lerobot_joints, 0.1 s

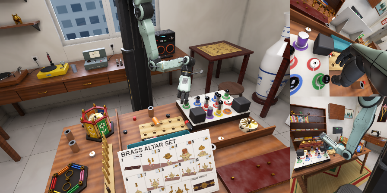R joints -7 7 107 -33 -98 50, 554 -29 151, -10 -4 -99, 59 -81 -3, 44, tips 19 24 149, 31 88 150, 8 88 150, -13 48 80. Torso joints 718. Base. Camera 1174 -711 818, -71 42 -56, 56 82 -10
{"j1.pos": -7.5, "j2.pos": 6.5, "j3.pos": 107.0, "j4.pos": -32.7, "j5.pos": -97.7, "j6.pos": 50.2, "grip.pos": 38, "thumb_x.pos": 19.2, "thumb_y.pos": 24.2, "thumb_z.pos": 149.0, "index_x.pos": 30.6, "index_y.pos": 87.5, "index_z.pos": 150.0, "middle_x.pos": 8.3, "middle_y.pos": 87.6, "middle_z.pos": 150.1, "ring_x.pos": -13.3, "ring_y.pos": 48.4, "ring_z.pos": 79.7, "t1.pos": 717.9, "forward.pos": 0.0, "left.pos": 0.0, "turn_left.pos": 0.0}

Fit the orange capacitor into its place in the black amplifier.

{"j1.pos": -3.8, "j2.pos": 8.5, "j3.pos": 102.6, "j4.pos": -35.1, "j5.pos": -100.2, "j6.pos": 54.0, "grip.pos": 38, "thumb_x.pos": 19.1, "thumb_y.pos": 23.8, "thumb_z.pos": 148.9, "index_x.pos": 30.5, "index_y.pos": 87.6, "index_z.pos": 150.0, "middle_x.pos": 8.6, "middle_y.pos": 88.3, "middle_z.pos": 150.2, "ring_x.pos": -13.3, "ring_y.pos": 47.9, "ring_z.pos": 79.6, "t1.pos": 717.9, "forward.pos": 0.1, "left.pos": 0.0, "turn_left.pos": 0.0}
